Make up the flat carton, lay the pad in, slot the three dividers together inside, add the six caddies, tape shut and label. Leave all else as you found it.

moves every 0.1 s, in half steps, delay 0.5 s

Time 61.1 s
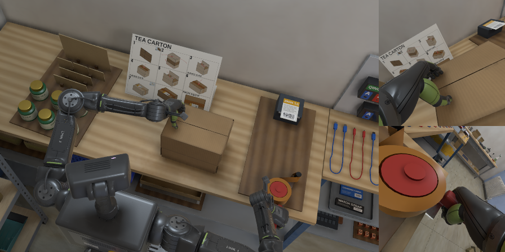C560 R611901374500600499597500478000t510554611i520535578m505537577r492526577l481527577e579825309 L508851462525597496468505405067t516491624i521410626m504409625r488412621l472407608e411803445

R540426610523444467500
R534414616521438460500
R526404612520436455500
R514396608517436450500
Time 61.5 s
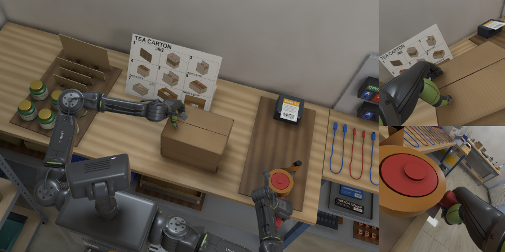C560 R615892382506600505599495491000t510554611i520535578m505537577r492526577l481527577e578825307 L508851462525597496468505405067t516491624i521410626m504409625r488412621l472407608e411803445

R505390601513436444500
R494388592511438440500
R483390583508440438500
R472396572503442434500
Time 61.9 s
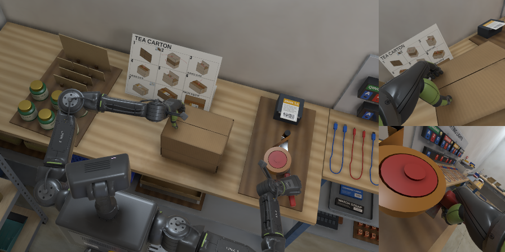C560 R624876405524594525590469530000t510554611i520535578m505537577r492526577l481527577e579826310 L508851462525597496468505405067t516492624i521410626m504409625r488412621l472407608e411803445

R466400562503444431500
R461410553502448430500
R458420544499454433500
R466446527499468453500
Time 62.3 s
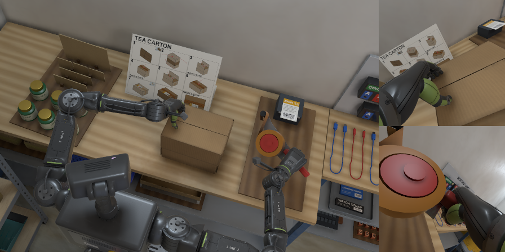C560 R626853427544577547548436560000t510554611i520535578m505537577r492526577l481527577e580827314 L508851462525597496468505405067t516492624i521410626m504409625r488412621l472407608e411803445

R480470512498482473500
R487482507500490484500
R487486507500490487500
R486488505498490486500e500506503
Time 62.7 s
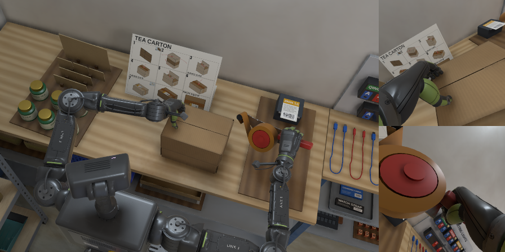C560 R620835439555553564492426567000t510554610i520535578m505537577r492526577l481527577e581827318 L508851462525597496468505405067t516492624i521410626m504409625r488412621l472407608e411803445

R488488503498490486500
R488488503500490487500
R489486504500490487500e501516506 Le502508504
R483486505497488478500e501520508 Le507500501
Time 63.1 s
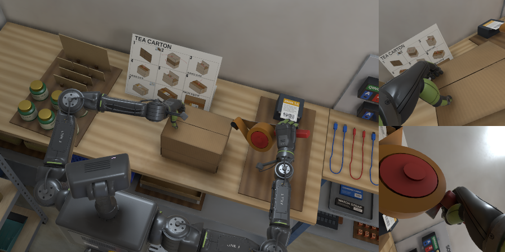C560 R615826444556538573460435564000t510554610i520535578m505537577r492526576l481527577e582828320 L508851462525597496468505405067t516492624i521410626m504409625r488412621l472407608e411803445

R471478508494476452500e502522514
R461466508493466434500
R462472506494468437500
R470482502495474448500
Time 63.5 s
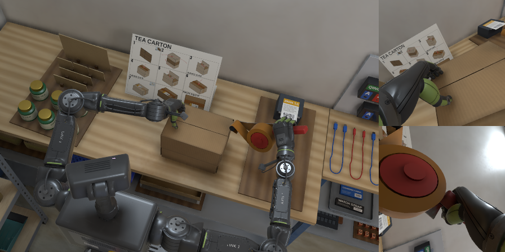C560 R613823445555532577448440561000t510554610i520535578m505537577r492526576l481527577e582829321 L508851462525597496468504405067t516492624i521410626m504409625r488412621l472407608e411804445

R480490500496482463500
R488492499496490479500
hold
hold
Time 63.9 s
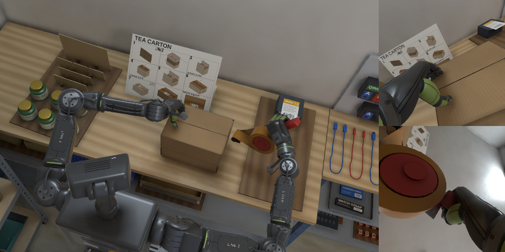C560 R608819447550518585424463553000t510554610i520535578m505537577r492526576l481527577e582833324 L508851462525597496468504405067t516492624i521410626m504409625r488412621l472407608e411803445

hold
R482500504499496502500
R465506508502494501500
R452510516502490501500
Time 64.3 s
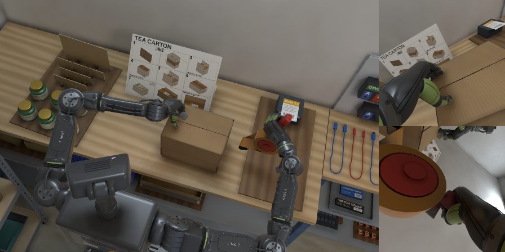C560 R603817448541506591410490541000t510554610i520535578m505537577r492526576l481527577e583834327 L508851462525597496468504405067t516492624i521410626m504409625r488412621l472407608e411803445

R448510518502490501500
R452506516502492501500
R457502512
R464498510499498502500
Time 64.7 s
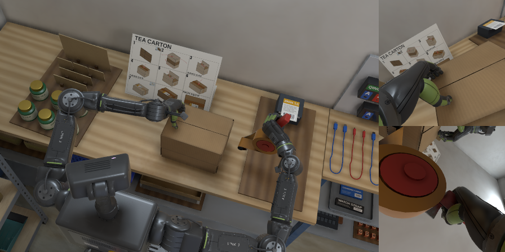C560 R601817448539506592409489540000t510554610i520535578m505537577r492526576l481527577e583835327 L508851462525597496468504405067t516492624i521410626m504409625r488412621l472407608e411803445

R468496508
R473498509l501500496
R477498507
Rl501499495
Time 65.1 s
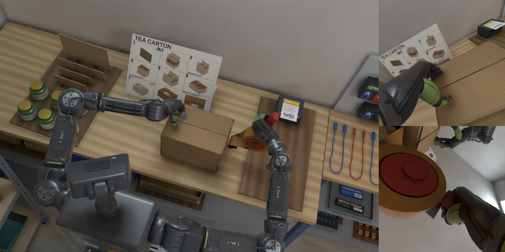C560 R591820452534504594407488534000t510554610i520535578m505537577r492526576l481527577e583837329 L508851462525597496468504405067t516492624i521410626m504409625r488412621l472407608e411803445

Rm501498492l501498494
R494496501l502498493
Rr500500496
hold
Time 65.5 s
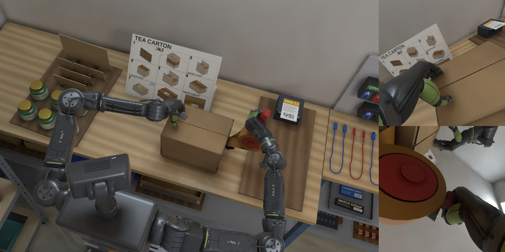C560 R585820454533504594406489533000t510554610i520535577m505537577r492526576l481528576e583837330 L508851462525597496468504405067t516492624i521410626m504409625r488412621l472407608e411803445

R490496503
R483494505500502503500
R477484507498502499500
R473474509497502498500
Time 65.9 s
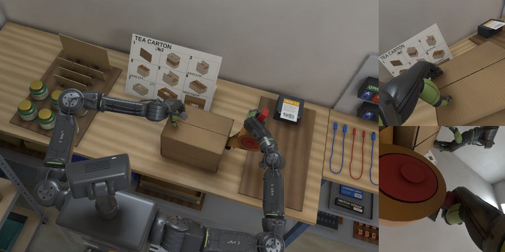C560 R584820454533504594406490533000t510555610i520535577m506537576r492526576l481527575e583837330 L508851462525597496468504405067t516492624i521410626m504409625r488412621l472407608e411803445

R473466509495502496500
R473464509497502495500
R473462509497502495500
R473464509497502495500
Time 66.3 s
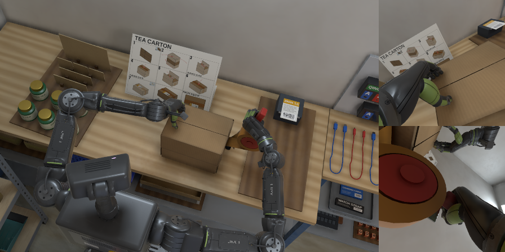C560 R583819454533503594406491533000t510555610i520535577m506537576r492526576l481527575e583837330 L508851462525597496468504405067t516492624i521410626m504409625r488412621l472407608e411803445

R471466508495502493500
R471470508493502492500
R473470509495502491500
R471472511495502491500
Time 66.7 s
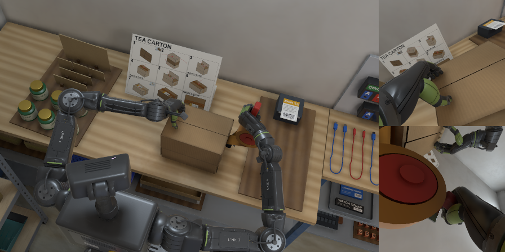C560 R578813456533503594406501533000t510555610i520535577m506537576r492526576l481527575e583834333 L508851462525597496468504405067t516492624i521410626m504409625r488412621l472407608e411803445

R470472509495502491500
R470476509495502491500
R469484511495502491500
R466490511496502489500
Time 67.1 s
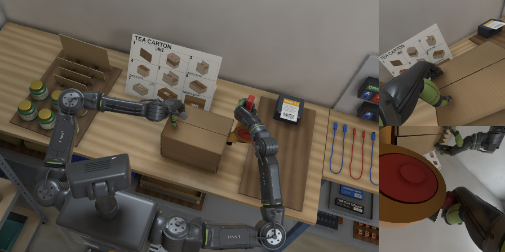C560 R573807458533504594406512532000t510555610i520535577m506537576r492526576l481527575e584832338 L508851462525597496468504405067t516492624i521410626m504409625r488412621l472407608e411803445

R464494510494502488500
R464496510494502488500
R466502511495500491500
R466506511496500492500
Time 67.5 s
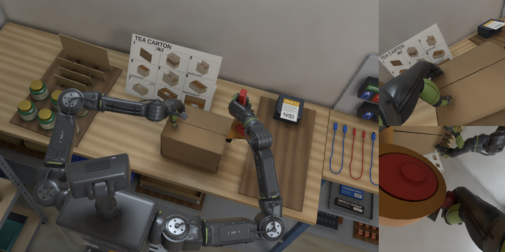C560 R567802460534504594408523532000t510555610i520535577m506537576r492526575l481527575e583830344 L508851463525597496468504405067t516492624i521410626m504409625r488412621l472407608e411803445

R466510511495500491500
R465510513495500491500r500500496
R465510513496502492500
R463508514498502493500
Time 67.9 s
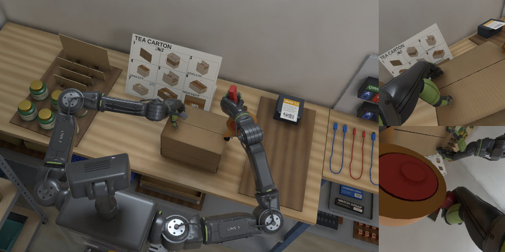C560 R560801463534503594411533532000t510555610i520535577m506537576r492526575l481527575e583828350 L508851463525597496468504405067t516492624i521410626m504409625r488411622l472407608e411803445

R460508515499500494500r500500495
R463508514499500494500
R469506511499500494500
R475506509
